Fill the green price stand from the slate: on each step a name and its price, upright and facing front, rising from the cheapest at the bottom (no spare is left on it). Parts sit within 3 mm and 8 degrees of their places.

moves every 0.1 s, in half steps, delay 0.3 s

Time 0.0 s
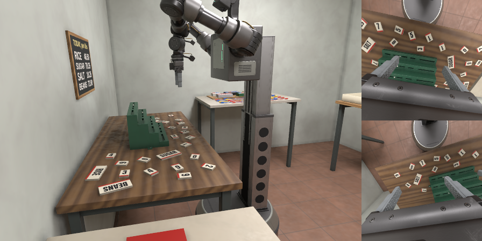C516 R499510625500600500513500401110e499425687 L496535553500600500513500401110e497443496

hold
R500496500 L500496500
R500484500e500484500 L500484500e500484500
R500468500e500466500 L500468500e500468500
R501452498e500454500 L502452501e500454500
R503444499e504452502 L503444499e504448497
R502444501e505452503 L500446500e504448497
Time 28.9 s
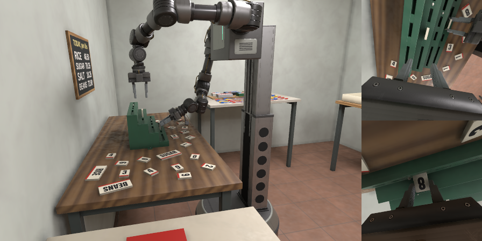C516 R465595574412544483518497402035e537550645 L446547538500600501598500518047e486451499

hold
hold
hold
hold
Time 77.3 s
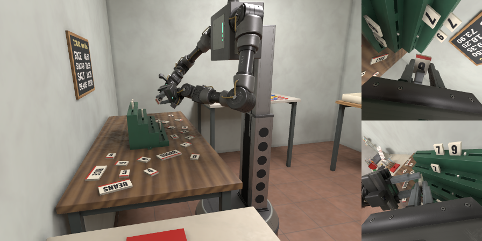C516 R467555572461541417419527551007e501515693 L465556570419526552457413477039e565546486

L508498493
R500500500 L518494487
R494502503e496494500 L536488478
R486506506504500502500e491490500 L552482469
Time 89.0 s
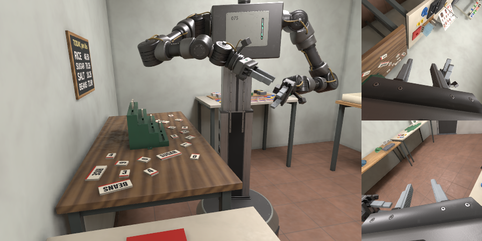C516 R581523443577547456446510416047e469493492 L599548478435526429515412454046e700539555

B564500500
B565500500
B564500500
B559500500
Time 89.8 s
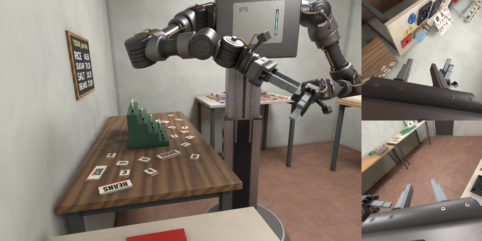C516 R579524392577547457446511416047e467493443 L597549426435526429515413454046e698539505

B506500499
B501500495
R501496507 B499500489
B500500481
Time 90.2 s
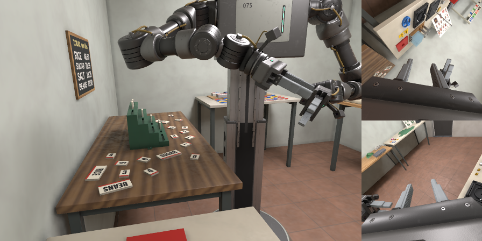C516 R579524380577547457446511416047e466493434 L596549415435527429515413453046e698539496

B500500474
R497502496 B500500467
B500500462
R498498504 L498498504 B500500456
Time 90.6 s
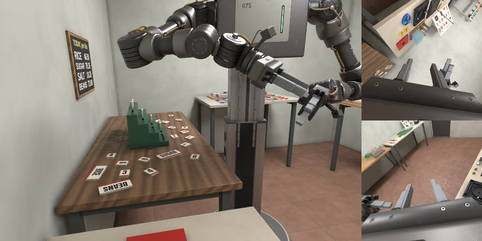C516 R574524382575547453443510419047e462493440 L593549416432526432513413453046e697539491

R498498504 B500500449
B500500443
L498500499 B500500438
B500500435
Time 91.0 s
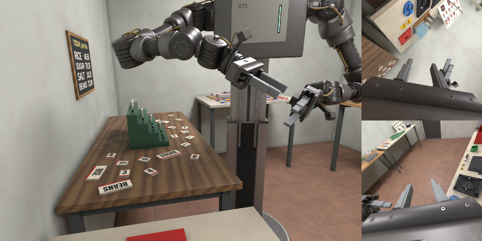C516 R557524384569547445434510426047e453493456 L580549415424526440508413452046e692539477

B500500429
R499498502 L499500502 B500500426
B500500421
B500500420
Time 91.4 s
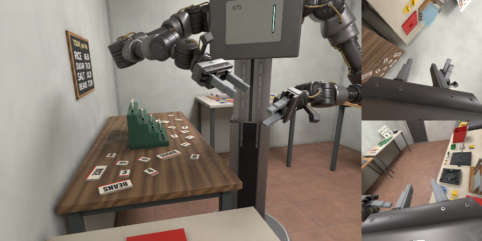C516 R533524391558547433421510439047e443493482 L561549418415526455499413451046e682539457

B500500418
B500500415
B500500413
R501500503 B500500413
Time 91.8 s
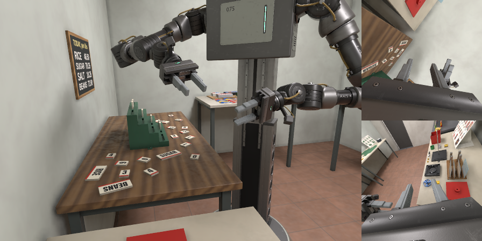C516 R504524407541547422409510459047e439493516 L538549426407526476488413453046e665539436

B500500412
B500500412
B500500415
B500500414
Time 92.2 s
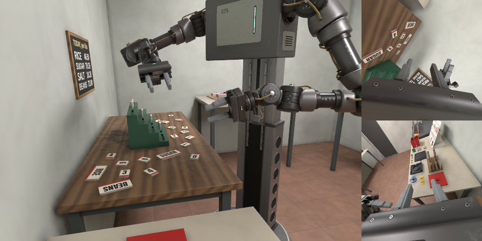C516 R479524431520547414402510483047e443493554 L516549441404526500476413458046e641539419

B500500416
B500500419
B500500423
B500500427
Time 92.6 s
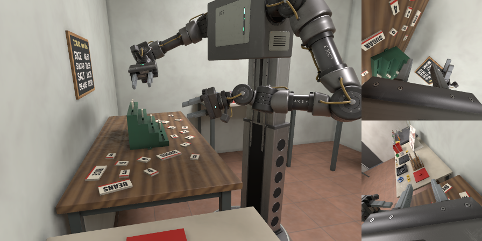C516 R460524460498547412401510508047e456493588 L499549460407526524466413465046e614539408

B500500430
B500500434
B500500439
B500500445
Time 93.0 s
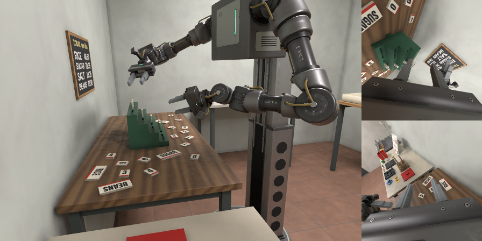C516 R450524490478547415405510530047e474493614 L488549481414526544459413473046e589539404

B500500451
R499500497 B500500457
B500500462
L501500498 B500500469
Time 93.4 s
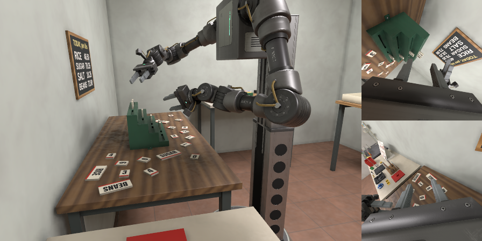C516 R447524514463547420412510546047e491493631 L483549499423526559455413481046e570539405

B500500476
R501500498 B500500482
R500500496 L499500497 B500500489
hold
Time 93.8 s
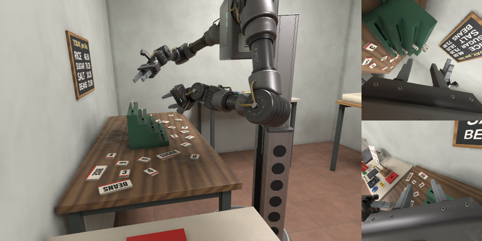C516 R447524528455547424417510555047e502493640 L481549509430526566454413486046e559539407

hold
B500500500
R500504500 L500504500
R500518500e500518500 L500518500e500518500
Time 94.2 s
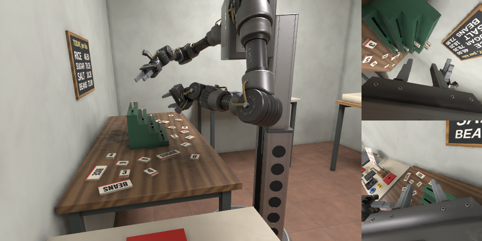C516 R447524531453547425419510558047e505493641 L481549512432526568453413487046e557539407

R502536501e500536500 L502536501e500536500
R500550500e502550501 L500550500e502548501
R498552499e503550499 L498552499e502546501
R500550500e503548499 L500550500e502544501
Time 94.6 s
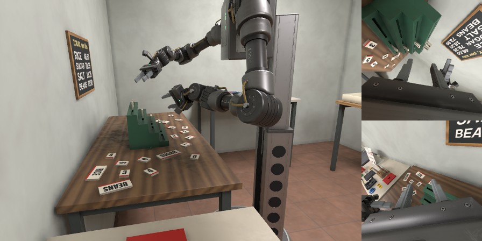C516 R447527531453547425419510558047e505497641 L481551512432526568453413487046e557542407

R502544501e502544501 L502544501e500542500
R502540501e500542500 L502542501e500542500
R500536500e497538501 L500536500e498542499
R500524500e496528500 L500522500e496536498
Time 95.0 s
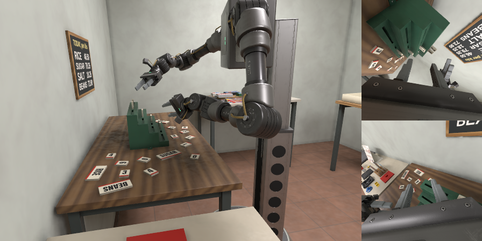C516 R447537531453547425419510558047e505507641 L481562512432526568453413487046e557551407

hold
L500500500
hold
hold
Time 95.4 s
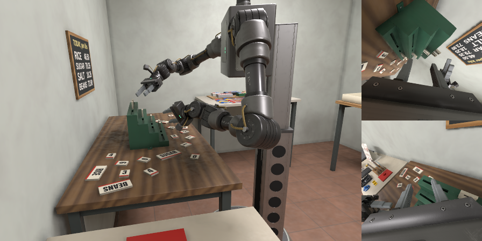C516 R447544531453547425419510557047e505513641 L481568512432526568453413487046e557558407

hold
L501500507502504501517
L503496515502512501500
L509494530502524501500
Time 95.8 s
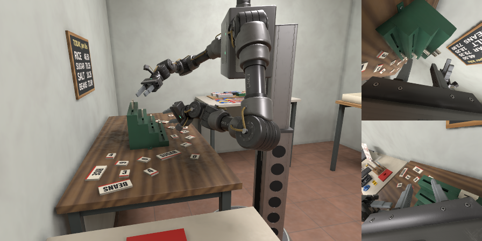C516 R447543531453547425419510558047e505513641 L481568512432526568453413487046e557558407

L514494541502536501500
L522502548501548498500
L531510548497558494500
L537526537489564487500
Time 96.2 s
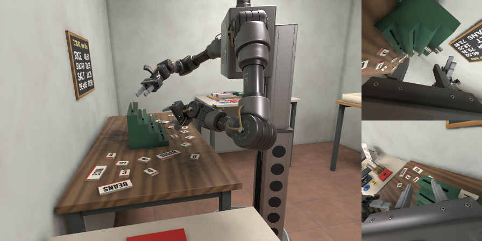C516 R447543531453547425419510558047e505513641 L482567516440525576453412491063e549556405

L541540521480568483500
L536556496469564477500
L526564471459558474500
L512570443450550471500
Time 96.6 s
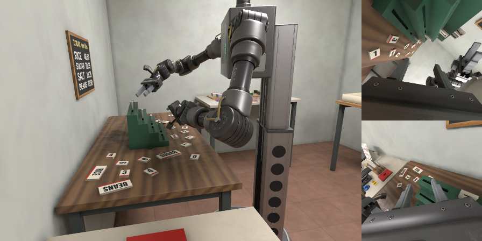C516 R447543531453547425419510558047e505513641 L489570525476531592449415515063e527547403

L498572422442542469500
L482570405433528467500
L472564393430518470500
L467550395433508476500e420436544
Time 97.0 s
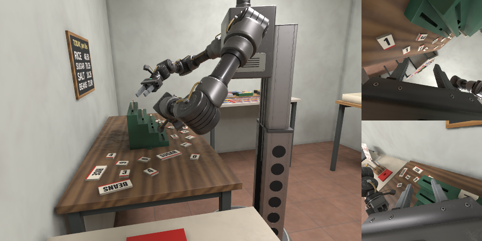C516 R447543531453547425419510558047e505513641 L493583518517557580449435557063e505535407

L466540405439500482500e429432542
L470532423453496487500e443438536
L476528442464494490500e459454531
L485522465478496495500e475474523
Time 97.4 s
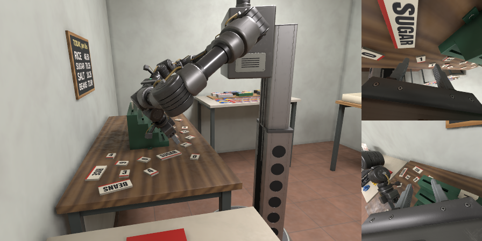C516 R447543531453547425419510558047e505513641 L487595498538580546447478582063e489523416

L493518483488498498500e485488515
L498510495
hold
hold
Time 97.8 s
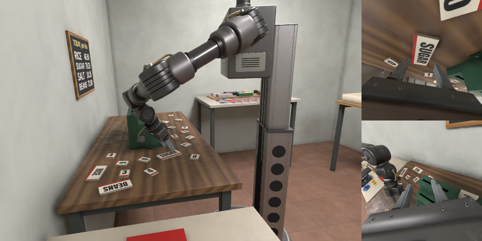C516 R447543531453547425419510558047e505513641 L483601487542586529444499583063e483516420

hold
L502514501
L502526501499498502500
L502530501
L500522500500498500480
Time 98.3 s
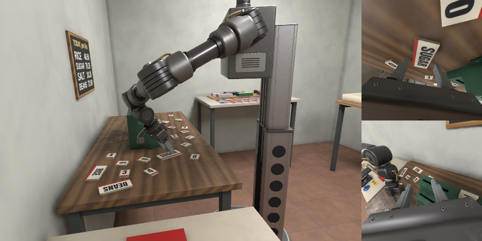C516 R447543531453547425419510558047e505513641 L483602487542587528444500583063e483517421

L501512498
hold
hold
R501500498500500500483
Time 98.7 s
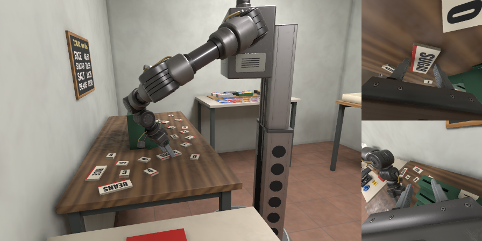C516 R447543531453547425419510558047e505513641 L483607487541587528443500582052e484519422

R505504496497500496500 L500494500
R512508490495500493500 L500482500502500501490
R521514486490500481500 L497464501
R530522482483500468500 L495446502502500501500
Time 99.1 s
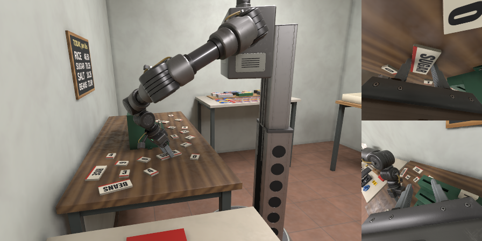C516 R447544531453547425419511557037e505513641 L483607487541587528443500582051e484519422

R540530476475502453500 L480428508511498506500
R547536470472502442500 L466416514520496513500
R551540463472500433500 L450408517534492522500
R551542459475500431500 L441408521541492526500
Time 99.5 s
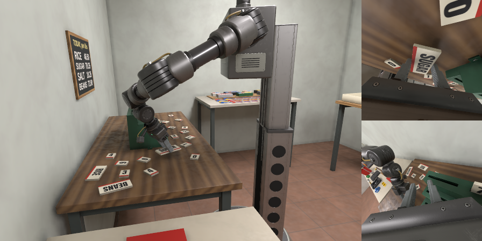C516 R453548527463547420424535555030e506517640 L481597488539587531442497582051e483514418

R548542455481500433500 L442418520542492527500
R541540456487500443500 L447430520538492527500
R530534459492498460500 L456444515529492522500
R521528464494498477500 L464456513523494517500
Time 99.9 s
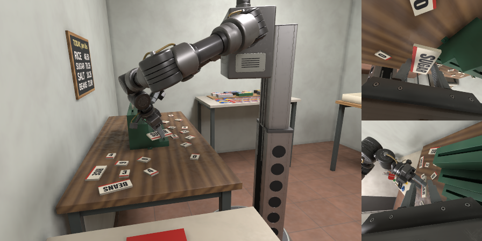C516 R463556519484544412451574546030e506524634 L470578492523581554442467574051e488509405

R511520474497500489500 L476472508513496509500
R505512482 L487484504506498505500
L495492502
hold
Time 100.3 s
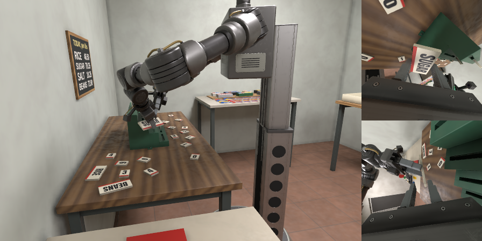C516 R468562512494542409467585541030e505529628 L463569494511573568444448565051e493508399

R500500500
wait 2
R499504493
R500510482
R499516472
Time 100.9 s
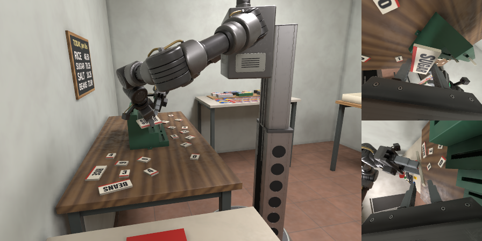C516 R468563511494542409467585541030e505529627 L462568494510572568444447564051e493508398

R499516468
R497512471
R499508479502500501470
R500506491
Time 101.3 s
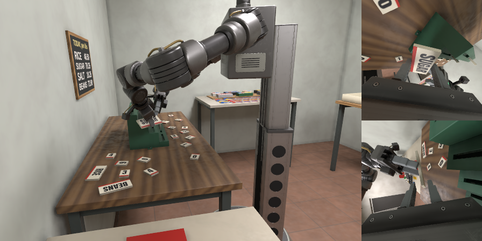C516 R468565507494542409467585541030e504531622 L462568494510572568444447564051e493508399

R501502498
R500500500
hold
hold
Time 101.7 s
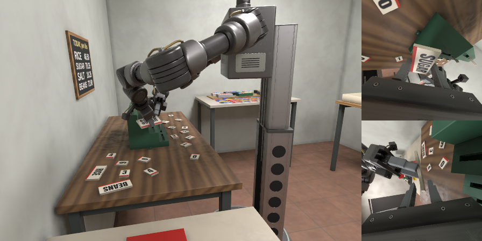C516 R467567503494543410467584542019e503532620 L462568494510572568444447564051e493508399

L500500500500500500511
hold
hold
hold
hold
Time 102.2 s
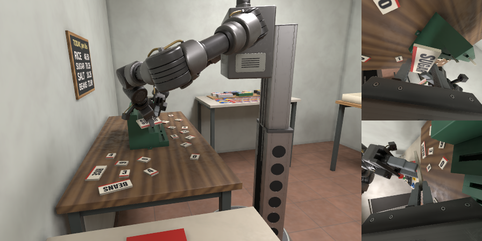C516 R467567503494543410467584542007e503532619 L462568494510572568444447564056e493508399

L500494496
L498486487
R501504507499500502500 L495472475
R500508518502498505500 L496462464e509468475
R492502532507490517500 L497460462e512466472
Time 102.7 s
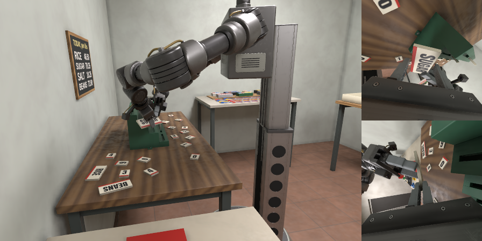C516 R467567503494543410467584542007e503532619 L462568494510572568444447564062e493507398

R482492543511482531500 L497464467e513472475
R471476548515474544500 L496474478e508482484
R462466550520468553500 L496484487
R454454553525460560500 L499492493
